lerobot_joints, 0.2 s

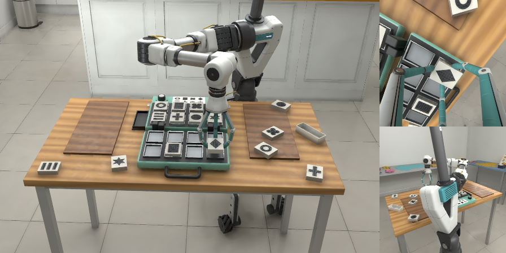R joints 128 74 -107 111 99 -95 61, 556 -441 82, 1 0 -100, 91 -42 1, 55, tips 0 -30 198, 31 17 199, -32 17 199. Torso joints 199. Base. Camera 1730 -1031 976, -78 32 -53, 38 92 0
{"j1.pos": 128.0, "j2.pos": 74.0, "j3.pos": -107.0, "j4.pos": 110.6, "j5.pos": 99.0, "j6.pos": -95.0, "j7.pos": 60.7, "grip.pos": 31, "thumb_x.pos": 0.0, "thumb_y.pos": -30.1, "thumb_z.pos": 197.6, "index_x.pos": 31.5, "index_y.pos": 16.5, "index_z.pos": 199.0, "middle_x.pos": -31.8, "middle_y.pos": 16.5, "middle_z.pos": 198.9, "t1.pos": 199.3, "forward.pos": 0.0, "left.pos": 0.0, "turn_left.pos": 0.0}

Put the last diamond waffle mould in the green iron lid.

{"j1.pos": 127.2, "j2.pos": 74.2, "j3.pos": -107.4, "j4.pos": 111.2, "j5.pos": 97.7, "j6.pos": -94.0, "j7.pos": 61.0, "grip.pos": 23, "thumb_x.pos": 0.0, "thumb_y.pos": -21.7, "thumb_z.pos": 196.0, "index_x.pos": 9.6, "index_y.pos": 8.9, "index_z.pos": 193.2, "middle_x.pos": -10.0, "middle_y.pos": 9.3, "middle_z.pos": 193.9, "t1.pos": 199.3, "forward.pos": 0.0, "left.pos": 0.0, "turn_left.pos": 0.0}
